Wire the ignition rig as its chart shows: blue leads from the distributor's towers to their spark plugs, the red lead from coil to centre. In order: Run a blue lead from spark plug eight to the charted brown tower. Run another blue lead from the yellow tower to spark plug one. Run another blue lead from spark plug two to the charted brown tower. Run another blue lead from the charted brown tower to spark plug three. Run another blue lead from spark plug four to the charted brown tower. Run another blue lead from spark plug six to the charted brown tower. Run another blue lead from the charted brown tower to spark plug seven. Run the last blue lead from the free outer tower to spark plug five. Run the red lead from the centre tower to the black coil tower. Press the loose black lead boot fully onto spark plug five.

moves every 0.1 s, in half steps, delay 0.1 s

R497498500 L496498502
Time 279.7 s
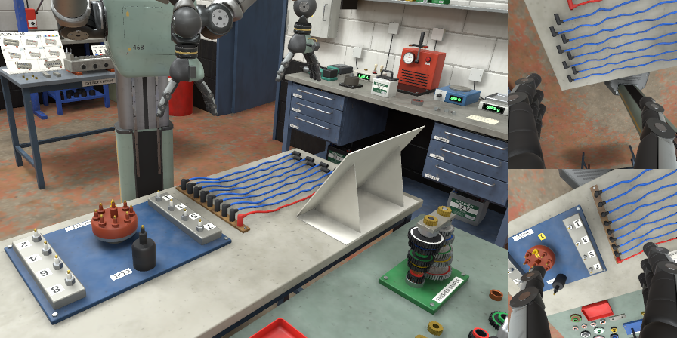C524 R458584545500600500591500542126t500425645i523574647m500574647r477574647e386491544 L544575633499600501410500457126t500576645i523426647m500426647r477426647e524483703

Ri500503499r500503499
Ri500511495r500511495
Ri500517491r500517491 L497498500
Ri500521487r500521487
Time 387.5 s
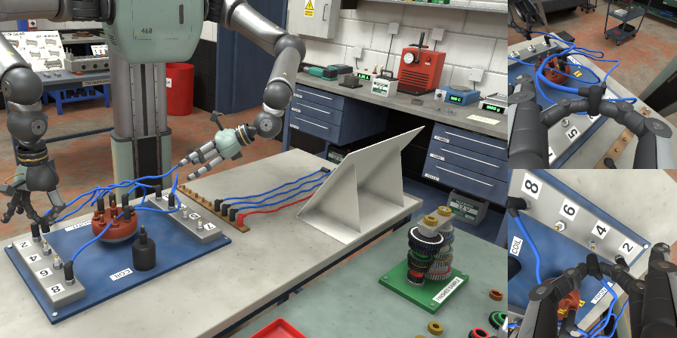C524 R385633470500600500402500520010t500487644i523584643m500514646r477581644e339521509 L464616531413549503504500600009t500516629i523416643m500489631r477422645e532548601

R502534494
R501530498503500502500
R498530503
R499528504
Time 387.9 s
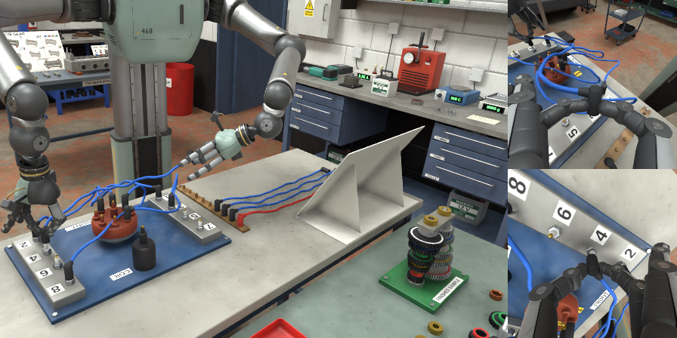C524 R385641468496600505402495520010t500487644i523584643m500514646r477581644e346525507 L464616531413549503504500600009t500516629i523416643m500489631r477422645e532548601

R501528506
R499530504
R499528504
Rt500522489m500464480
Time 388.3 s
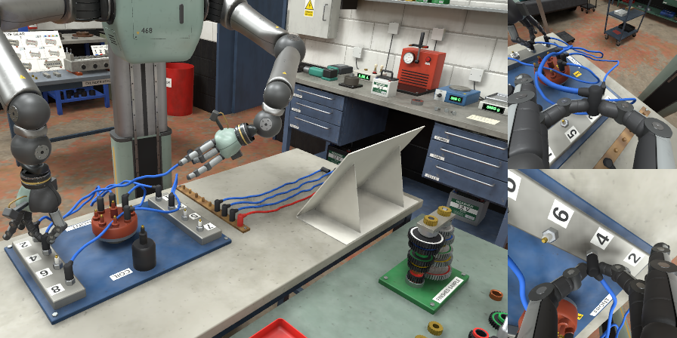C524 R385644468496600504402495520009t500487643i523584643m500514645r477581644e348527506 L464616532413549503504500600009t500516629i523416643m500489631r477422645e531548601

hold
R498516506
R498504506
R498492506
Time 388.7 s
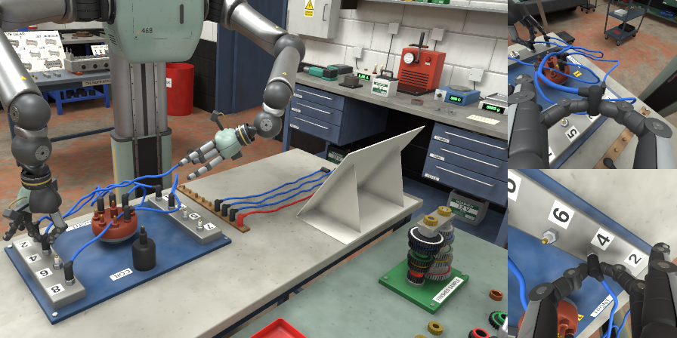C524 R386644468496600505402495520009t500488643i523584643m500515645r477581644e348527506 L464616532413549503504500600009t500516629i523416643m500489631r477422645e531548600

R498490506
hold
hold
L500498507
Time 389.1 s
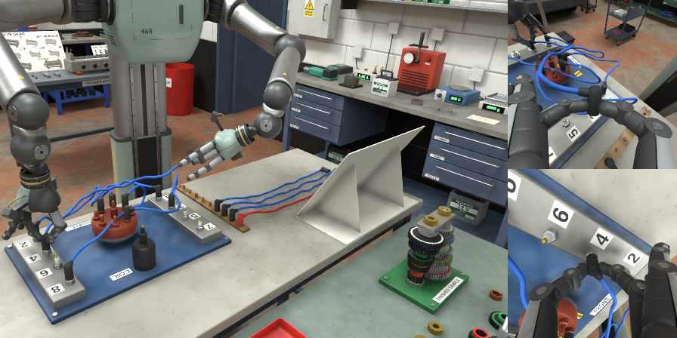C524 R385644468496600505402495520010t500486644i523584643m500514646r477581644e346526507 L464616531413549503504500600009t500516629i523416643m500489631r477422645e532548601

hold
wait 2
R502496504t500518492i500504498m500472486
R502498504t500506497i500501499m500490496
Rt500499500i500499500m500500501
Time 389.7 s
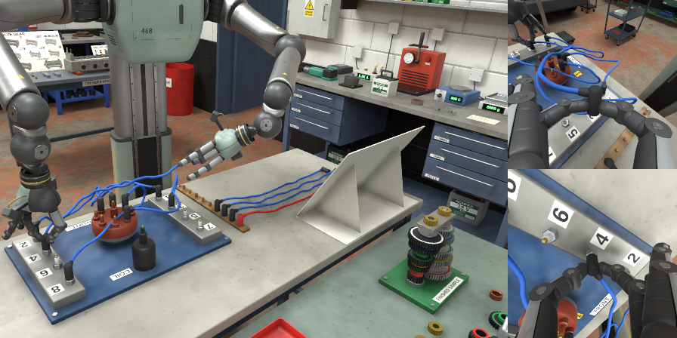C524 R385644468496600505402495520010t500486644i523586642m500514646r477581644e346526506 L464616531413549503504500600009t500516629i523416643m500489631r477422645e532548601

R499496504i500499501m500501500
R499474504t500499500i500497502
R501446506t500499500m500500499
R510414510t500497500i500503498m500502499r500504498
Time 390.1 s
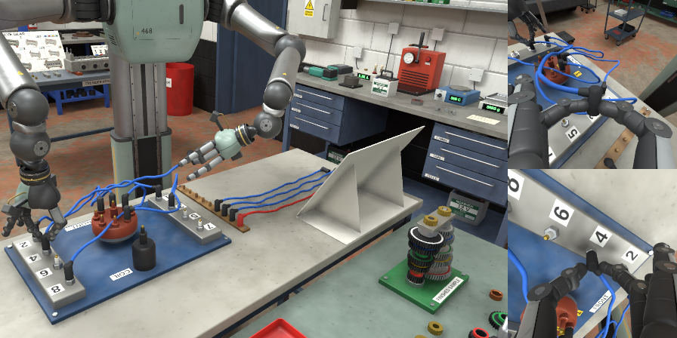C524 R386638468496600505402495520014t500484644i523583644m500515647r477581644e344523507 L464616531413549503504500600009t500516629i523416643m500489631r477422645e532548601

R516390519499502502500t500493500i500511493m500506500r500511493e481452506 Lm500518487
R520380524499504502500t500493500i500515489m500507500r500512493e483448507
R527382528500506500500t500494500i500512491r500511492e490452508
R543392543502506497500i500508493r500511492
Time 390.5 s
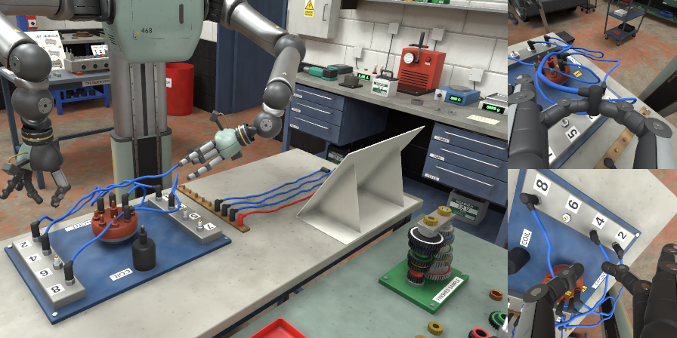C524 R390613473496600504403496522026t500478645i523593637m500522646r477593637e338512510 L464616532413549503504500600009t500516629i523416643m500489631r477422645e532548601

R558412557502506494500r500509493e499464504
R574440572499508487500r500507494e500472503
R584464583499508480500i500506495e495486504
R586478590498508474500i500506495e489500505
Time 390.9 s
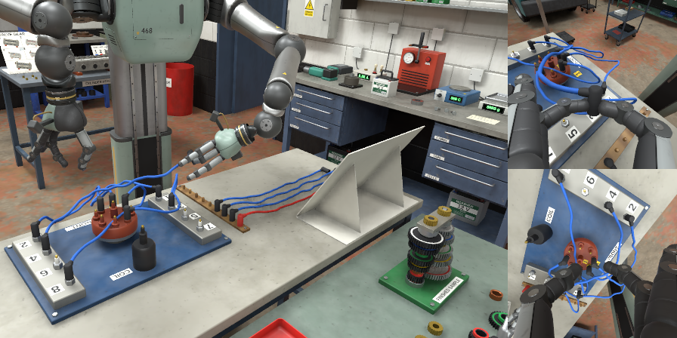C524 R406600487506600503404505528029t500476645i523596635m500523646r477600631e336507511 L464616531413549503504500600009t500516629i523416643m500489631r477422645e532548601

R588484591499508470500i500506495r500504497
R590488592500508468500i500507494r500504496
R587488588500506468500i500504496
R589488589502506470500r500501499
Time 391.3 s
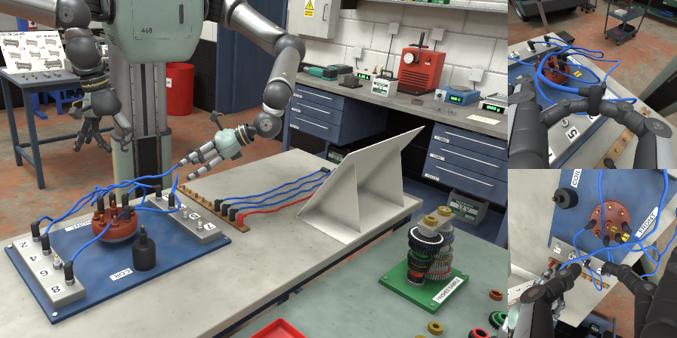C524 R426597506528596500409526533029t500476645i523602630m500523646r477602629e334509512 L464616531413549503504500600009t500516629i523416643m500489631r477422645e531548601

R590488587501506471500
R590494585501506474500i500501499
R585504577500504478500
R580522561501502484500e574512474
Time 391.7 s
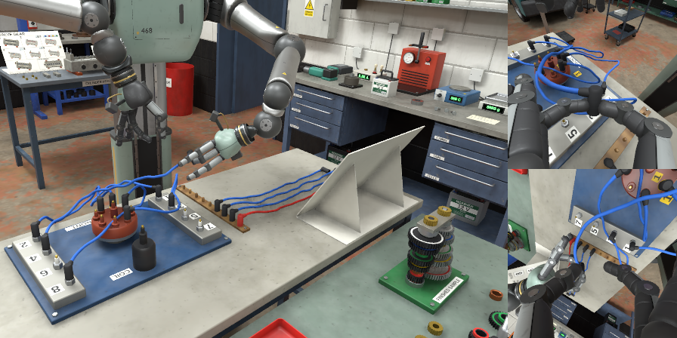C524 R445596523545589499417542536029t500476645i523602629m500523646r477603629e343512508 L464616531413549503504500600009t500516629i523416643m500489631r477422645e531548601

R570534546501502491500
R556536532
R542528524500500497500
R522516513
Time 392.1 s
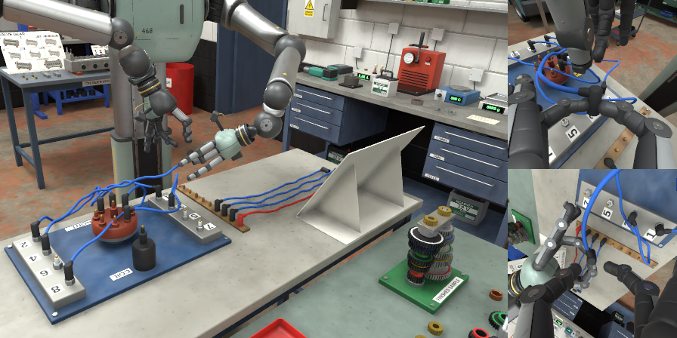C524 R457602529548588499419545537029t500476645i523603629m500523646r477603629e356514504 L464616531413549503504500600009t500516629i523416643m500489631r477422645e531548601

hold
hold
hold
hold
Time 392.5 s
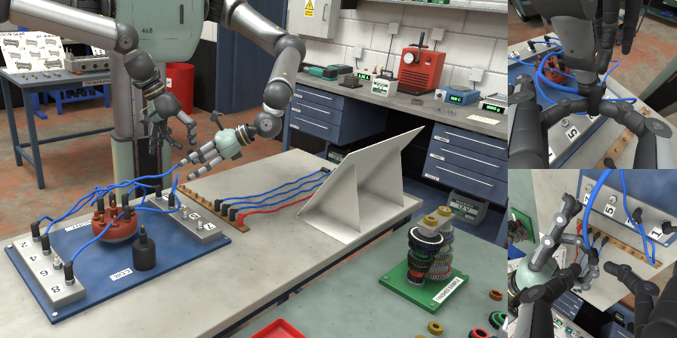C524 R459604530549587499419546537029t500476645i523603629m500523646r477603629e359516503 L464616532413549503504500600009t500516629i523416643m500489631r477422645e532548601

hold
Lt500491496
hold
R499498504
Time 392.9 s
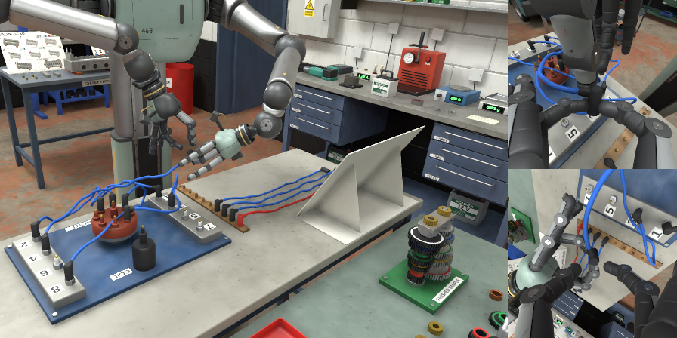C524 R459604530549587499419546537029t500476645i523603629m500523646r477603629e359516503 L464616531413549503504500600009t500516629i523416643m500489631r477422645e532548601

hold
hold
hold
R507508500503500507500
R514518500505498513500t500504500m500496500
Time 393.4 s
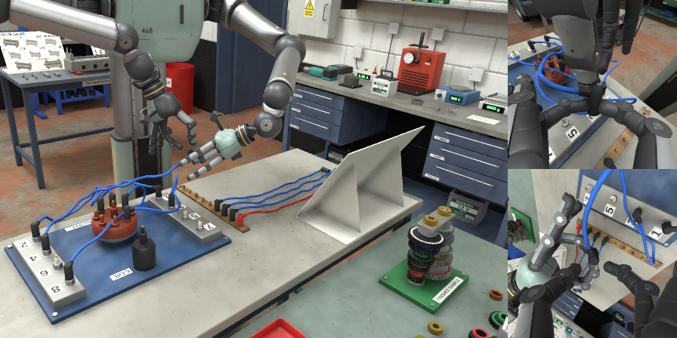C524 R459604530549587499419545537029t500476645i523603629m500523646r477603629e361516503 L464616531413549503504500600009t500516629i523416643m500489631r477422645e532548601

R518522503505498513500
R514522505505498513500t500504500m500496500
R507514505t500504500m500496500
R502506504t500504500m500496500
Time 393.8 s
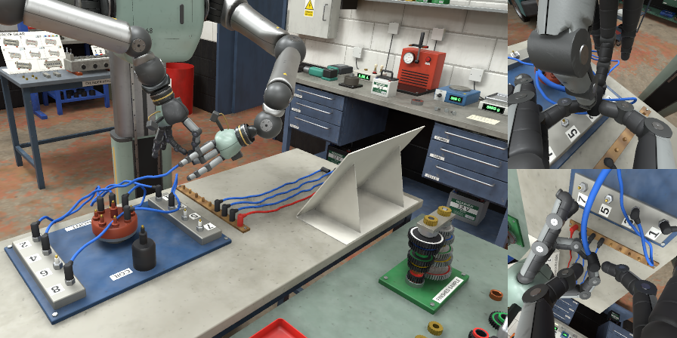C524 R462608530540591503415536538022t500479645i523603629m500519646r477603629e368516502 L464616531413549503504500600009t500517629i523416643m500489631r477422645e532548601

Rt500504500m500496500
Rt500504500m500496500
Rt500504500m500501500
Rt500504500m500501500
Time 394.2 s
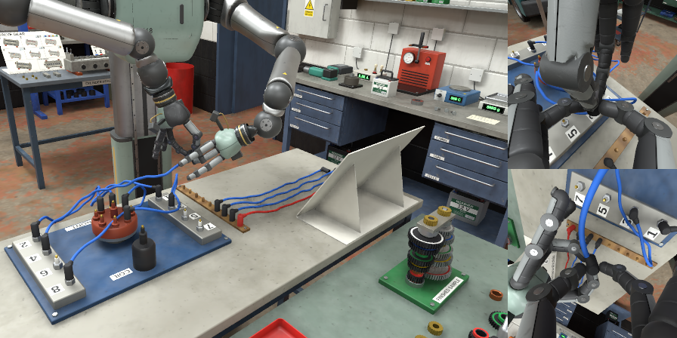C524 R462609531540592504414535538015t500484645i523603629m500516647r477603629e369516502 L464616532413549503504500600009t500517629i523416643m500489631r477422645e532548601

Rt500504499i500499501m500491497r500499501
Rt500512495i500495504m500476490r500495504
Rt500520490i500494505m500465481r500494505 Lt500493496i500496498m500514490
Rt500522488i500494505m500464479r500494505 Lt500498499i500499499m500505497
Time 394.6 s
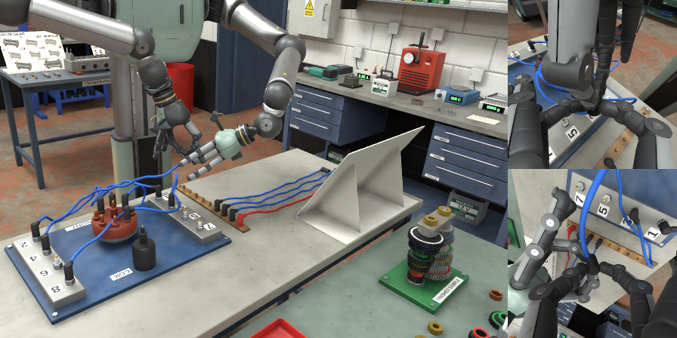C524 R462610530540592504414535538011t500486645i523600631m500514646r477600631e369516502 L464616531413549503504500600009t500517629i523416643m500489631r477422645e532548601

Rt500523488i500494505r500494505 L500498503t500501500i500501500m500500501
Ri500494505r500494505 Li500501501m500499500
Ri500493505r500493505 L500498503t500501500i500503502m500499500
Ri500493504r500493504 Lt500501500m500498500
